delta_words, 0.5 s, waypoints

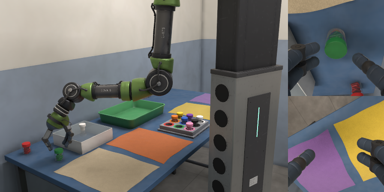R 540 326 1669, -1 100 0, -85 -1 -52, 60, tips 0 -39 145, 12 38 146, -12 38 146. L -373 484 1075, -15 98 15, -75 -1 -66, 46, tips 0 32 145, 12 -31 146, -12 -31 146. Base. Camera 555, -1 26 97, 100 3 0

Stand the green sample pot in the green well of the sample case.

R open 1t500500499i500500500m500500500 L right 1 down 19 near 1 tipaway 0 close 1t500500500i500500500m500500500 B500500500
